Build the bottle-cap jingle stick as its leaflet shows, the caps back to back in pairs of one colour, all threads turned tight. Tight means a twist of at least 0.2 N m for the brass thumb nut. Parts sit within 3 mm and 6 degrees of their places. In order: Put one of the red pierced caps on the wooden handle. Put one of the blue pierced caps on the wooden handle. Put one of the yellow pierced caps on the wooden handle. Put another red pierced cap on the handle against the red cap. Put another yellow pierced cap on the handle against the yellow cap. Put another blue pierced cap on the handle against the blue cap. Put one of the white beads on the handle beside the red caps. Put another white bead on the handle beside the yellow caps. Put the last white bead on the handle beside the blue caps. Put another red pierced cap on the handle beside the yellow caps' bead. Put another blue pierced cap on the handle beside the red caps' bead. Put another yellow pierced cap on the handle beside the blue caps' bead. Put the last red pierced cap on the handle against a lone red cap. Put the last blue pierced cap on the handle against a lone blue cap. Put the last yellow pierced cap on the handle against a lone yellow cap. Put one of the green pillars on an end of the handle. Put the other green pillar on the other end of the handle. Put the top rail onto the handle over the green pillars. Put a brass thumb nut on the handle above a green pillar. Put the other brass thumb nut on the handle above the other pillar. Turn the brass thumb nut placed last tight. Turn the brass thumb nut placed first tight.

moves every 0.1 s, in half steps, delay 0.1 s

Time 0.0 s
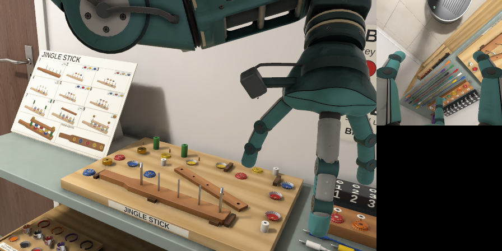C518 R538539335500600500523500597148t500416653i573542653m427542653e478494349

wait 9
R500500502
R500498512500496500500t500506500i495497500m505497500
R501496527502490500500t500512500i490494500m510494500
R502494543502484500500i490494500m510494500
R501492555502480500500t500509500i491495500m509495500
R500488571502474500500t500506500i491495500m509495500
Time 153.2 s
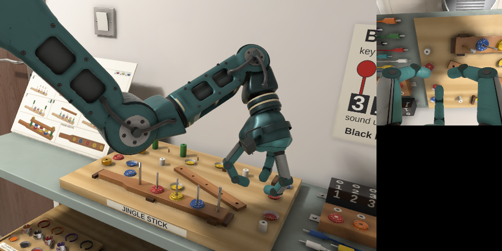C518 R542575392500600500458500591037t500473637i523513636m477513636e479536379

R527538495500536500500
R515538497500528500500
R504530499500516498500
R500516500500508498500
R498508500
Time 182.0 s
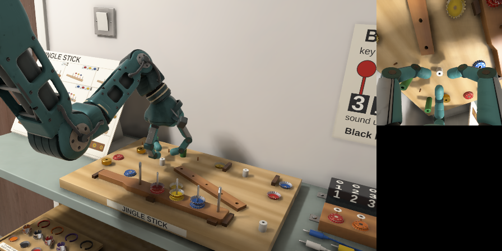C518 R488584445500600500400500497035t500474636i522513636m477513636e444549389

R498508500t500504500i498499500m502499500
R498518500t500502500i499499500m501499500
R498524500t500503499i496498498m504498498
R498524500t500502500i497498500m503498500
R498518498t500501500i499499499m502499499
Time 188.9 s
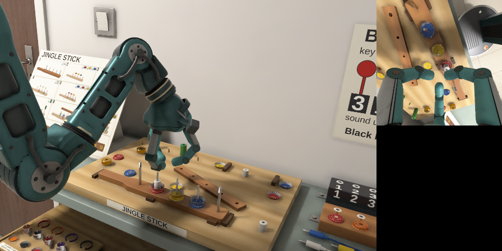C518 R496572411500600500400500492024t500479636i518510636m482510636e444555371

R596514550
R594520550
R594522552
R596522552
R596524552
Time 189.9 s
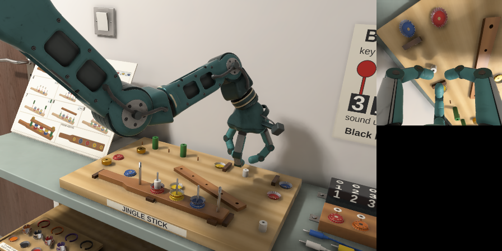C518 R541582434499600499400499492025t500479636i518510636m482510636e473534391

R507512506
R504506503
hold
hold
hold
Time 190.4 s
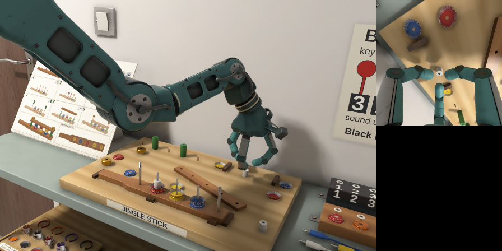C518 R542584435500600500400500492025t500479636i518510636m482510636e474534391

R500510500
R500518498
R498524498
R500522500
R500518500
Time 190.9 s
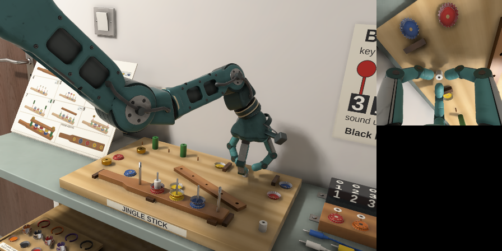C518 R542588435500600500400500492025t500479636i518510636m482510636e473534391

R500510500
hold
R500502500
hold
hold
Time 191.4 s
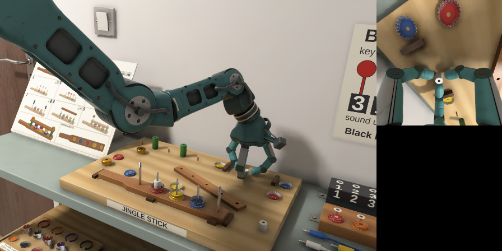C518 R542590435500600500400500492025t500479636i518510636m482510636e473534391

Rt500503500i498499500m502499500
Rt500505500i496498500m504498500
Rt500505500
Rt500504500i496498500m504498500
Rt500504500i496498500m504498500
Rt500504500i496498500m504498500
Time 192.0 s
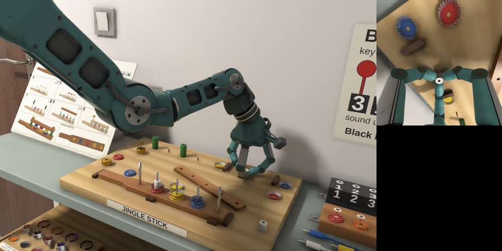C518 R542590435500600500400500492014t500485636i513508636m486508636e473534391

Rt500504500i496498500m504498500
Rt500500499i499499499m502499498
Rt500502497i496498496m505497495
Rt500504495i493496493m508495493
R500500500t500506496i492495494
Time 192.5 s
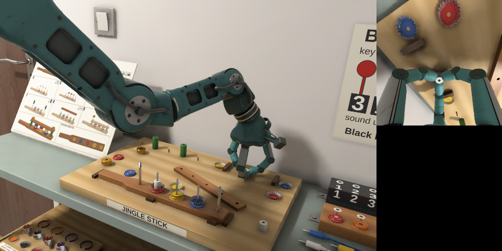C518 R542589435500600500400500492010t500487635i512507635m488507635e473534391

R500498500t500505497
R500492500i493496496m507496496
R496480497
R489468492
R462466474
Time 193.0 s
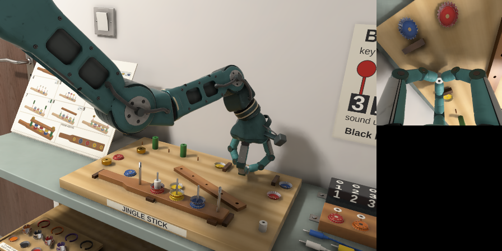C518 R541586434500600500400500492010t500487635i511507635m488507636e473535390

R436470454
R418474443
R413474437
R413476436
R415478438
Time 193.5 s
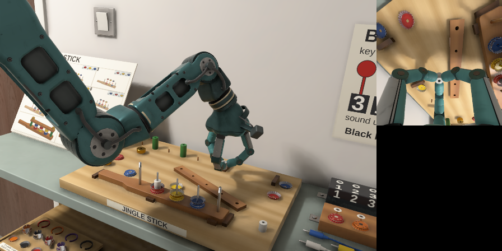C518 R521578420501600501400501492010t500487635i511507635m488507636e458549379

R415478438
R414478440
R423480446
R438484455
R459490469
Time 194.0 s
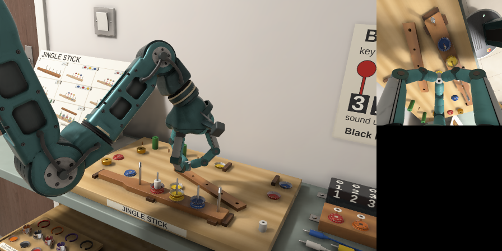C518 R501573405501600501400501492010t500487635i511507635m488507636e444556368

R477496483
R489498492
R493498494
hold
hold
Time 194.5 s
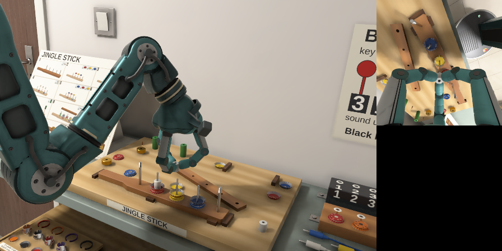C518 R497572403500600500400500492010t500487635i511507635m488507636e442556366

R500500500
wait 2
R506506491
R511510484
R509512486
R503512495
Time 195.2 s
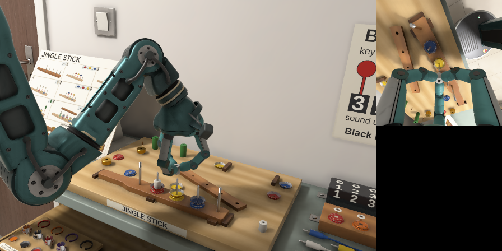C518 R498573400500600500400500492010t500487635i511507635m488507636e442557365

R500512500
R500510502
R500512500
R500516500
R500522500t500504498i493495495m507495495
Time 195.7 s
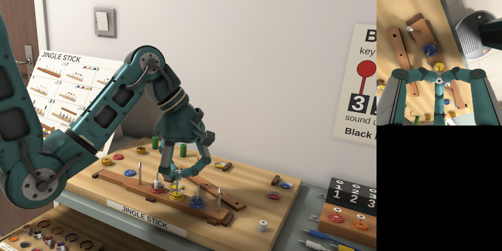C518 R499576400500600500400500492010t500487635i511507635m488507636e440557363

R500526500
R500526500
R500524500
R500520500
R500512500
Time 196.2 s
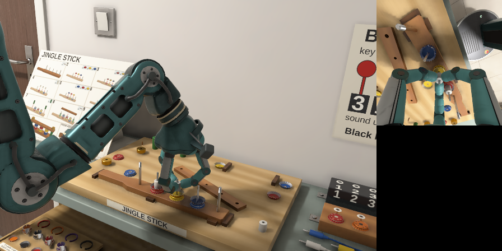C518 R499583400500600500400500492010t500487635i511507635m489507636e437558361

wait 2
R500500500
Ri493495495m507495495
Rt500503498i495496496m505496496
Rt500501500i498499499m502499499
R500498500t500499500i501500500m499500500
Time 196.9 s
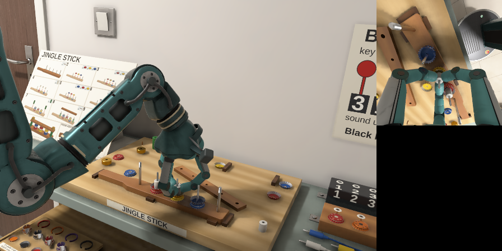C518 R498584400500600500400500492010t500487635i512507635m488507636e437558361

Rt500499500i501501500m499501500
Rt500498500i502501500m498501500
Rt500497500i502501500m498501500
Rt500495500i504502500m496502500
hold
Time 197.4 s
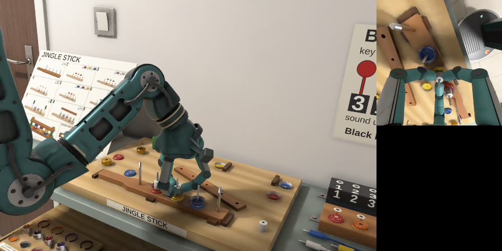C518 R498584400500600500400500492017t500483636i514508636m486508636e437558361

Rm497502500
hold
Ri501501501
R500498500t500499501
R500492500
R500478500
R504462499
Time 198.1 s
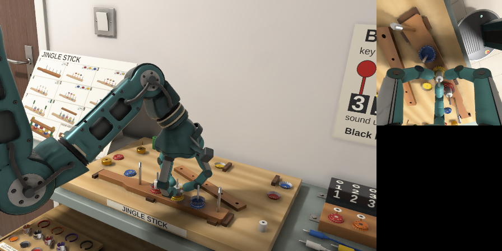C518 R498583400500600500400500492024t500479637i517510637m483510636e438558362

R522444490500502500500
R543436478500504502500
R570456465500506502500
R590484457498506500500
R599502453498506500500
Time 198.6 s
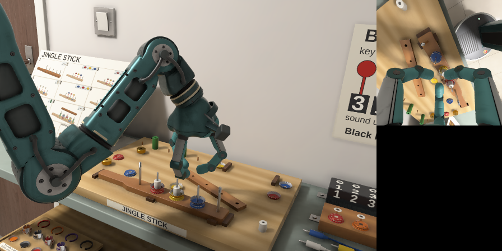C518 R510570395500600500400500495024t500479637i517510637m483510636e451554367

R600508451500506500500
R599514453500506498500
R593522455500506498500
R575536462
R554546474500504498500
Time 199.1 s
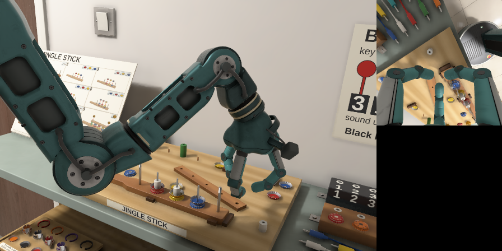C518 R535574382499600500400499501024t500479637i517510637m483510636e465549364

R529542487
R511530496
R500518500
hold
hold
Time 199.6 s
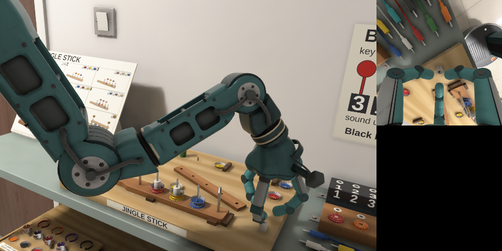C518 R541582380500600500400500502024t500479637i517510637m483510636e464550363

hold
R500510500t500501500
R498520500t500503499i497498499m503499499
R498526498t500502500i499499500m501499501
R500524498t500502499i497498499m502499499
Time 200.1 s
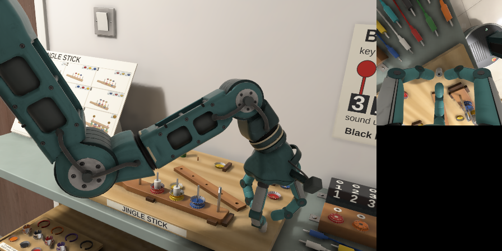C518 R540586380500600500400500502020t500481636i516509636m484509636e463550363

R500518500t500499500i501500500m500500501
R500512500t500499500
hold
hold
hold
